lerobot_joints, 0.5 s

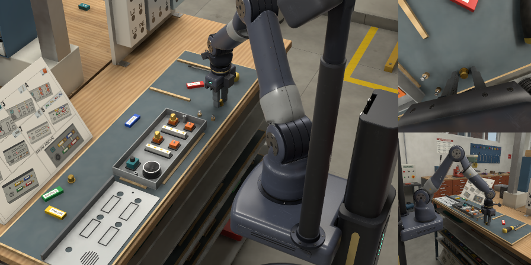R joints 39 44 89 0 47 -29, 414 -289 29, 0 0 -100, -17 -99 0, 33. Torso joints 542. Base. Camera -330 1218 1293, 37 -67 -64, -88 -47 -2
{"j1.pos": 39.2, "j2.pos": 43.6, "j3.pos": 89.0, "j4.pos": -0.2, "j5.pos": 47.4, "j6.pos": -29.4, "grip.pos": 30, "t1.pos": 542.2, "forward.pos": 0.0, "left.pos": 0.0, "turn_left.pos": 0.0}

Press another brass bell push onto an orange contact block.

{"j1.pos": 39.1, "j2.pos": 43.5, "j3.pos": 89.1, "j4.pos": -0.2, "j5.pos": 47.5, "j6.pos": -29.3, "grip.pos": 0, "t1.pos": 542.2, "forward.pos": 0.0, "left.pos": 0.0, "turn_left.pos": 0.0}
